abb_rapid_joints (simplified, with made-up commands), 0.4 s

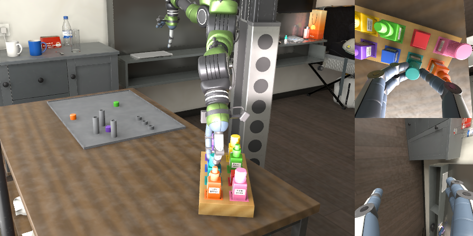R joints 66 -17 125 0 -109 0, 225 -539 226, 26 -58 -77, 31 -71 63, 126, tips 0 -75 146, 12 74 147, -12 74 147. L joints 74 12 76 -12 -51 -161, 208 727 109, -1 -2 -100, 2 100 -2, 18, tips 0 18 144, 12 -18 146, -12 -17 146. Torso joints 781. Base. Camera 430 1627 574, -12 -92 -36, -99 12 2
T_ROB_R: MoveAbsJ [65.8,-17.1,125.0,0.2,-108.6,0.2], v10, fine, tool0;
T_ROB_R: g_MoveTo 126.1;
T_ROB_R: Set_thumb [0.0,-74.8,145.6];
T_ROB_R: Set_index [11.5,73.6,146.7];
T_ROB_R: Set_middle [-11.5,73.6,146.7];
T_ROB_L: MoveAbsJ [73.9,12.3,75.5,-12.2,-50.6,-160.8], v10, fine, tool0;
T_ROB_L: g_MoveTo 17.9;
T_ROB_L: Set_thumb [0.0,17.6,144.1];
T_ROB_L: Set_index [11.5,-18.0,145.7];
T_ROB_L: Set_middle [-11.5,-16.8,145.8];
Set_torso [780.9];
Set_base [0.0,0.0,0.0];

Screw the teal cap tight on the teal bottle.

T_ROB_L: MoveAbsJ [70.9,14.4,72.8,-29.3,-60.5,-128.2], v200, fine, tool0;
T_ROB_L: g_MoveTo 26.1;
T_ROB_L: Set_thumb [0.0,22.3,144.7];
T_ROB_L: Set_index [11.5,-23.2,146.1];
T_ROB_L: Set_middle [-11.5,-21.1,146.2];
Set_base [-0.1,0.0,0.0];
